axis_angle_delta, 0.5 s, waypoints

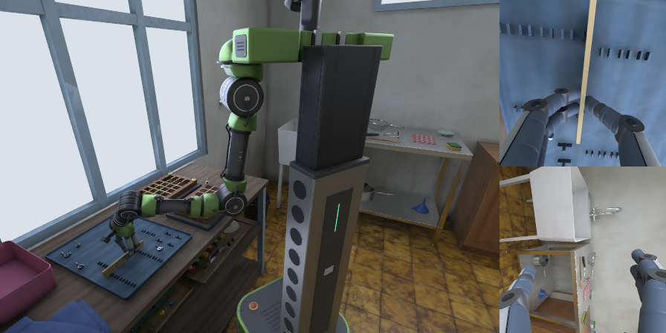R 432 -609 306, 65 -71 -28, 19 -21 96, 126, tips 0 -75 146, 12 74 147, -12 74 147. L 226 639 44, 0 0 -100, 83 56 0, 1, tips 0 9 145, 12 -9 147, -12 -9 146. Base. Camera -654 619 721, 79 -46 -40, -51 -86 -1

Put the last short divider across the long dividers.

right position: 0.0 0.0 0.0; index: 0.0 0.0 0.0; middle: 0.0 0.0 0.0
left position: 9.6 -6.6 7.4; rotation: 0.05 -0.10 -0.99 18.7; gripper: 0.0; thumb: 0.0 -0.9 -0.4; index: 0.0 1.0 -0.4; middle: 0.0 0.8 -0.3
base: 0.0 0.0 0.0
